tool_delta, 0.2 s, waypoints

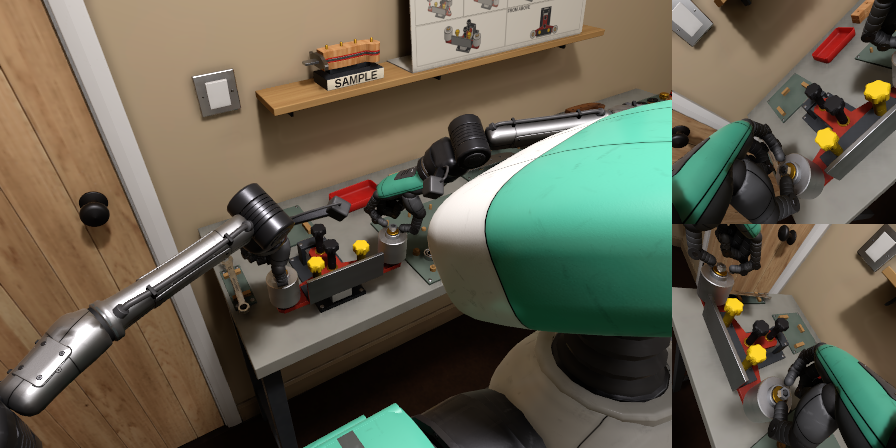R 82 493 604, -1 100 1, -88 -1 47, 11, tips 17 28 107, 17 65 108, 6 43 72, -9 40 63, -22 40 56. L -119 492 503, 0 100 0, 28 0 -96, 9, tips 17 -30 106, 19 -65 108, 7 -44 73, -9 -40 62, -22 -41 56. Base. Camera 627, -3 62 79, 100 5 0

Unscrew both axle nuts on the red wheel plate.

R501499500500500523499t500500500i499500500m500500501r499501502l501500503 L500499500501500549501t500500500i499500500m500500500r500500501l500500501 B500500500
